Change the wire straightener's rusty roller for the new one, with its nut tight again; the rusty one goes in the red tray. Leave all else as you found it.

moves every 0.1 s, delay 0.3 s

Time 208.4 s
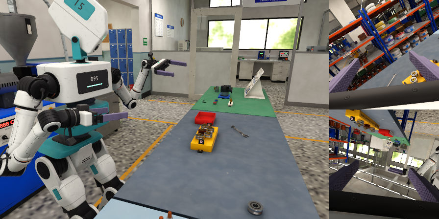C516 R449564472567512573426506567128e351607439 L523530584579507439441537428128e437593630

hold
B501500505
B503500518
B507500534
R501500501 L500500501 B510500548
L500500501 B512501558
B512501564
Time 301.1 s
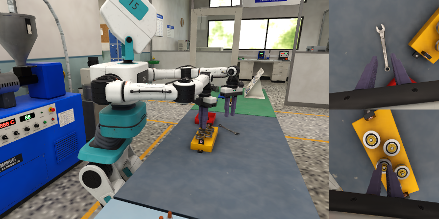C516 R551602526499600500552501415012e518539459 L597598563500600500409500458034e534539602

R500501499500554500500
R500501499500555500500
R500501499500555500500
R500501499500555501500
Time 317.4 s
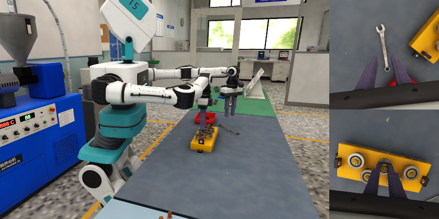C516 R551604526500600500505500600019e518544459 L597598563500600500409500458034e534539602

R500500500500445500500
R500500500500445500500
R500500500500446500500
R500500500500446500500
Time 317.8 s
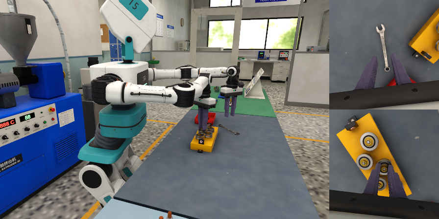C516 R551604526501600500429501570019e518543459 L597598563500600500409500458034e534539602

R500500500500445500500
R500500500500445501500
R500500500500445501500
R500500500500445500500
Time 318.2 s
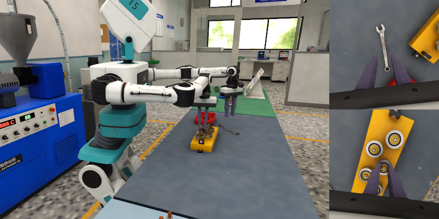C516 R551604526501600500400501494019e518542458 L597598563500600500409500458034e534539602

R500500500500446500500
R500500500500446500500
R500500500500445500500
R500500500500445500500
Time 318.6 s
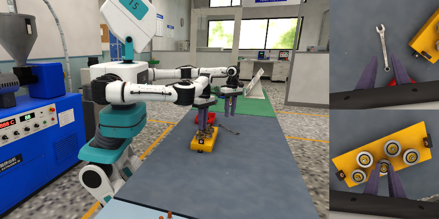C516 R551604526500600500431500428019e518541458 L597598563500600500409500458034e534539602

R500500500500447500500
R500500500500453500500
R500500500500461500481
R500500500500478500500
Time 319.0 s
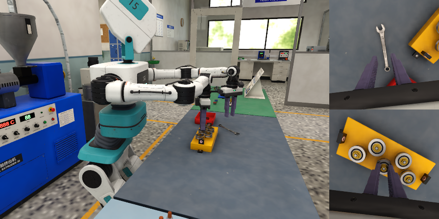C516 R551604526500600500518500402019e518540458 L597598563500600500409500458034e534539602

R500500500500493500500
hold
hold
hold
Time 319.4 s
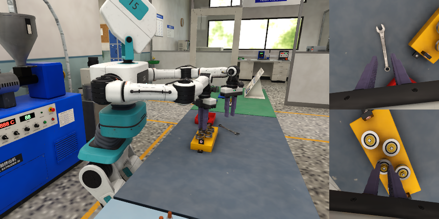C516 R551604526500600500560501420019e518539458 L597598563500600500409500458034e534539602

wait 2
R500500500500516500500
R500500500500534500500
R500500500500545500500e500503500
R500500500500551500500
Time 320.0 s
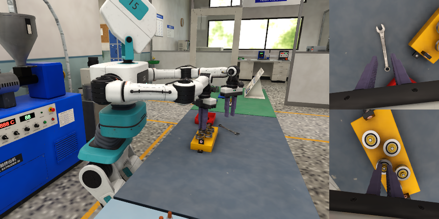C516 R551604526500600500558501418012e518539458 L597598563500600500409500458034e534539602

R500500500500554500500
R500500499500555500500
R500500499500555500500
R500500499500555500500
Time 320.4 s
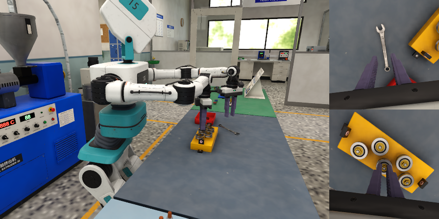C516 R551604526500600501500501400012e518540458 L597598563500600500409500458034e534539602

R500500499500554500500e500506501
R500500499500554501500
R500500499500555500500
R500500498500555500500
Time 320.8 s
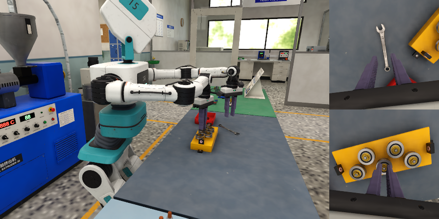C516 R551604526500600501425501434012e518541458 L597598563500600500409500458034e534539602

R500500498500555500500
R500500498499555500500
R499500498499554501500
R499500498500554500500
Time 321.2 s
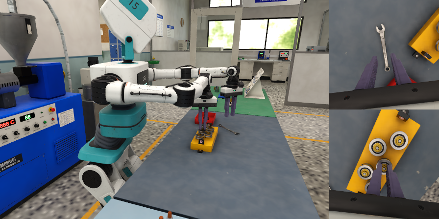C516 R551604526501600501401501511012e518543458 L597598563500600500409500458034e534539602

R499500498500555500500
R499500499500555501500
R499500499499555501500
R499500499499555501500
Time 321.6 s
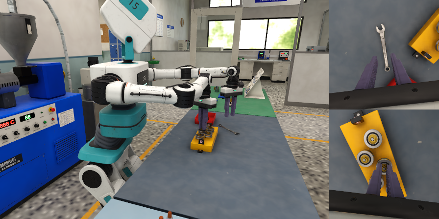C516 R551604526501600501451500587012e518544458 L597598563500600500409500458034e534539602

R499500499500554501500
R499500499500554500500e499508500
R499500499500555500500
R499500500500554501500
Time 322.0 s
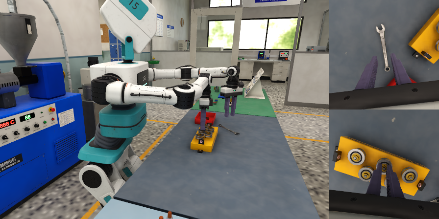C516 R551604526500600500533500594012e517545459 L597598563500600500409500458034e534539602

R499500500500547501500
R499500500500538500510
R499500500499522500507
R499500500500507501500
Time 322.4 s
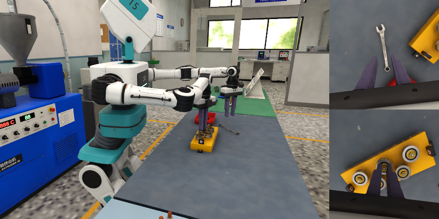C516 R551604526500600500588500548012e517547460 L597598563500600500409500458034e534539602

hold
R500500500500497500500
R500500500500484500500
R500500500500468500500
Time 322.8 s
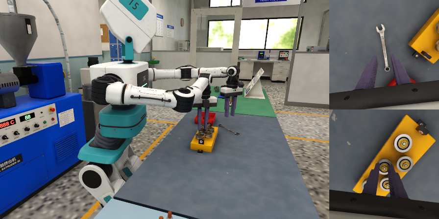C516 R551604526500600500599500513022e517548460 L597598563500600500409500458034e534539602

R501500500500456500500
R501500500500449500500
R500500500500446500500
R500500500500445500500
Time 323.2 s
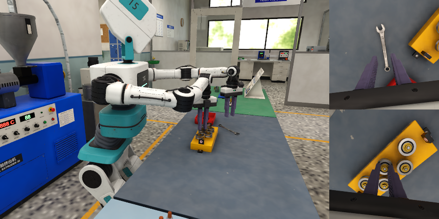C516 R550604526500600500593501538019e517547460 L597598563500600500409500458034e534539602

R500500500500445500500
R500500500501445500500
R500500500501445500500
R500500500500446500500
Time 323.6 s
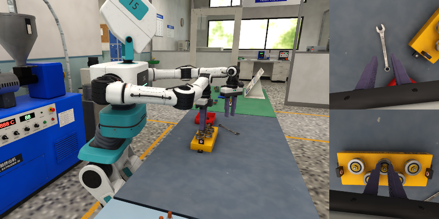C516 R551604526500600499536501593019e517545460 L597598563500600500409500458034e534539602

R500500500500446500500
R500500500500445500500
R500500500500445500500
R500500500500446500500
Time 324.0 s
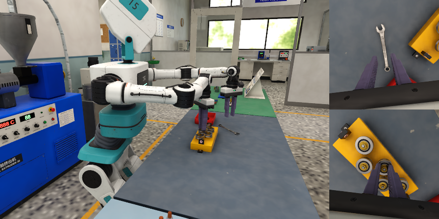C516 R551604526500600500454500589019e518543459 L597598562500600500409500458034e534539602

R500500500500446500500
R500500500500445500500
R500500500500445501500
R500500500500445501500e500503502
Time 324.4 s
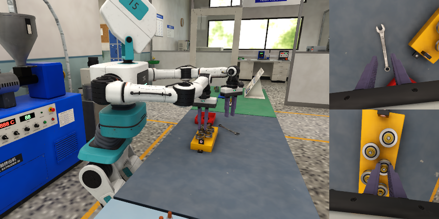C516 R551604526501600500401501515019e518541458 L597598563500600500409500458034e534539602

R500500500500445500500
R500500500500446500500
R500500500500446500500
R500500500500445500500
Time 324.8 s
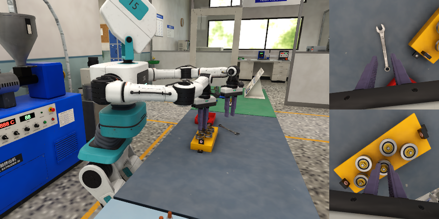C516 R551604526500600500424500435019e518542458 L597598563500600500409500458034e534539602

R500500500500445500500
R500500500500447500500
R500500500500453500500
R500500500500461500481
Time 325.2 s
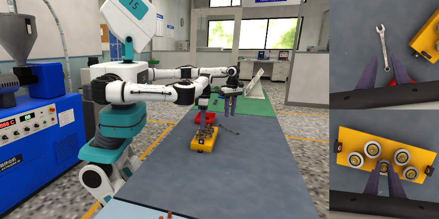C516 R551604526500600500487500401019e518541458 L597598563500600500409500458034e534539602

R500500500500478500500
R500500500500493500500
hold
hold
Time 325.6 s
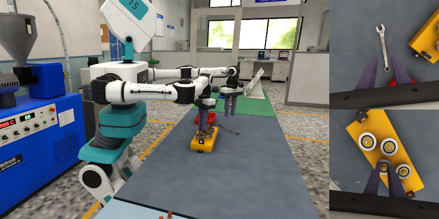C516 R551604526500600500559500419019e518540458 L597598563500600500409500458034e534539602

hold
R500500500500516500500
R500500500500533500500
R500500500500544500500
R500500500500550500500
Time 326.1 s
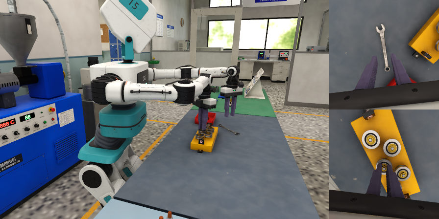C516 R551604526500600500561500421012e518540458 L597598563500600500409500458034e534539602

R501500500500553500500
R501500499500554500500
R501500499500554500500e500505500
R501500499500553500500
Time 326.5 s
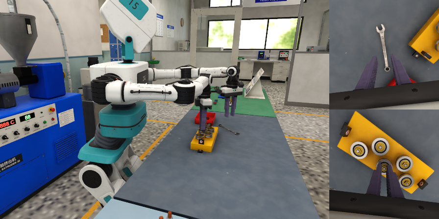C516 R550604526500600500492500400012e518540458 L597598563500600500409500458034e534539602

R500500499500553500500
R500500499500554500500
R500500498499554500500
R500500498499554500500
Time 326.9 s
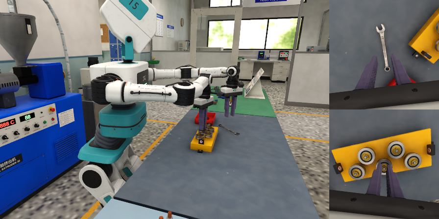C516 R551604526500600501421501438012e518542458 L597598563500600500409500458034e534539602

R500500498500554500500
R500500498500553500500
R499500498499553500500
R499500498499554501500
